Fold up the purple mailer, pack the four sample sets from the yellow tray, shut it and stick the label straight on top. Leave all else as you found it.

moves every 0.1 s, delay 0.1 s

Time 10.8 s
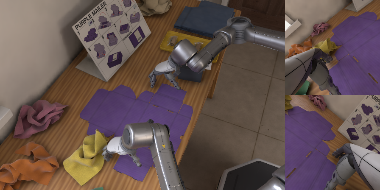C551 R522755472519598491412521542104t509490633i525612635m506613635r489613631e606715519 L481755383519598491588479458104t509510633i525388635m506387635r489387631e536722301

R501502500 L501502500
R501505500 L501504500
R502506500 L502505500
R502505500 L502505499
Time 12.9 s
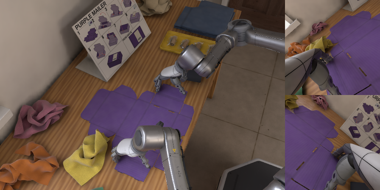C551 R529758467518598491411520542104t509490633i525613635m507614635r489613631e608719520 L490758383518598492589480458104t509510633i525387635m506384635r489387631e538725298

R521500497m500497501 L522501497m501505500
R521501497 L522501496
R521501497 L522500496
R522501497m500497501 L522500496m500503501
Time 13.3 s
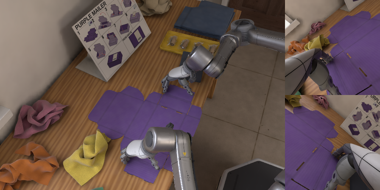C551 R537758465518598491411520542104t509490633i525613635m507614635r489613631e612720522 L498758381518598492589480458104t509510633i525388635m507387635r489387631e541726294

R522501497 L522500497
R522501497e508500505 L522500497m499502501
R521501497 L522500497
R521501497499499498500m499497500 L522501497m499500500
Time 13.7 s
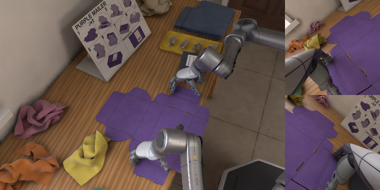C551 R546758464517598491411520542104t509490633i525613635m507613636r489613631e616721524 L506758380518598492589480458104t509510633i525387635m507389636r489387631e544726290

R522501497 L522501497
R522501497m499497500 L521501496
R522500496 L521500496
R520500497500500499500 L521500497m501500501
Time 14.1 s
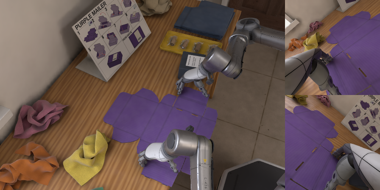C551 R553758463518598491411520541104t509490633i525613635m506612635r489613631e620722526 L514758378518598492589480458104t509510633i525387635m506388635r489387631e546727288

R513500498 L514501498
Rm501499500 L507501499
R502500500m501500500 L502501500
hold
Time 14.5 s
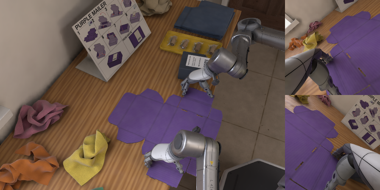C551 R558758462518598491411521541104t509490633i525613635m506611635r489613631e622723527 L519757377518598492589480458104t509510633i525387635m506386635r489387631e547727286

R501498500 L499499501t501496501i500502501m500503500r500502500
R499486503500496500500m500501501 L485487505t501493501i500505501m500506500r500505500
R497474507499491500500 L469473510t501491500i500508500m500509500r500508500
R500473505497486500500m500501500 L462469520499500498500t502490500i500508499m500510500r500510500
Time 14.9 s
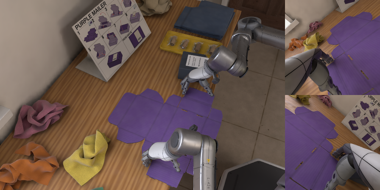C551 R558754462519598492410521538104t509490633i525613635m507612636r489613631e622721528 L515755379519598491589479458096t510504634i525393637m506391635r489391631e546726287

R504480499496484501500 L462474530499500497500t502490500m500510500r500510500
R509488492495483501500 L464481539498500496500t502490500i500506499m500510500r500510500
R512493487494482501500 L465484543498500496500t501495500i500508500m500510500r500510500
R513496485494482501500 L466486546498500497500t501496500i500506500m500505500r500505500
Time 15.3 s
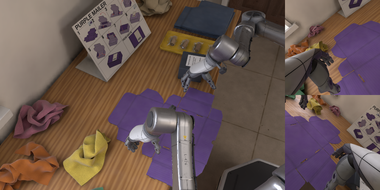C551 R559747461520598491403521515104t509490633i525613635m507612636r489613631e625716531 L500745391525596489587473459072t512491634i525403635m506405635r489404631e534720303

R513498485494482501500 L466486546498500497500t501496500i500506500m500505500r500505500
R513499485494482501500 L466486545498500497500t500497500i500503500m500501500
R513500486493482501500 L466487545499500497500t501483499i500511500m500506499
R512499486493482501500 L466487545499500497500t500499500i500501500m500501500
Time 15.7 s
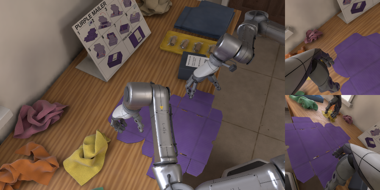C551 R564747455521597489403520488104t509490633i525613635m507612636r489613631e629716533 L486740410531594485585466460061t512487634i525410635m506410635r489410631e525714326

R512499486494482501500 L465487545499500497500i500499500
R512499485494482500500 L465487545498500498500
R512500485494482500500 L467491543498500498500
R511499485494482501500 L473502536499500499500
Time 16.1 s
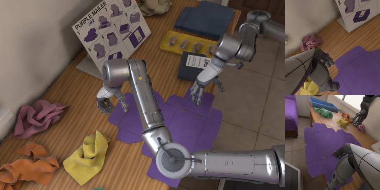C551 R569747449524596487409517462104t509490633i525613635m507612636r489613631e632717534 L472735429537591483582459461059t513486634i525411635m506411635r489411631e522704352

R512499485494482501500 L480516526499500500500
R512499484494482501500 L489534513
R511500484494482500500 L496544504
R510500484494483500500 L499535498
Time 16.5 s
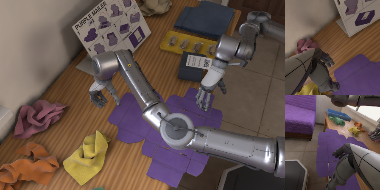C551 R573746443526596486422512439104t509490633i525613635m507612636r489613631e632718534 L465743439540590481581456461059t512487634i525411635m506411635r489411631e526697374

R511499484494483500500
R513500484494482501500
R514502483494482501500
R512505484494482501500
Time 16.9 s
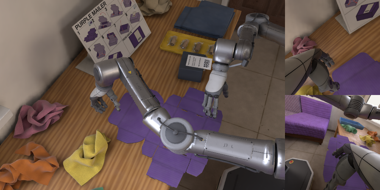C551 R578747437528595485440505420104t509490633i525613635m507612636r489613631e631719533 L464749439538590481582457461059t512487634i525411635m506411635r489411631e526703373

R509510487495483500500
R506520492496488500500
R503526496
R502520498
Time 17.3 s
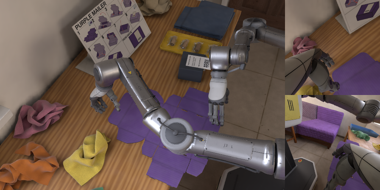C551 R581753433531594485457500410104t509490633i525613635m507612636r489613631e629724530 L464749438538591481582458461059t512487634i525411635m506411635r489411631e526703373

R501507499500500500500 L502499499
hold
hold
hold
hold
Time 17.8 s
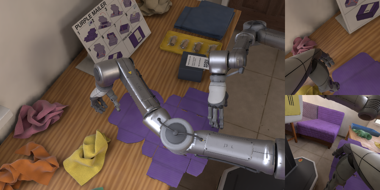C551 R581756432531594485457499410104t509490633i525613635m507612636r489613631e630727529 L464749438538591481582458461059t512487634i525411635m506411635r489411631e526703373

hold
R500500498 L502499498
hold
L502499498
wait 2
R501503499 L502506499
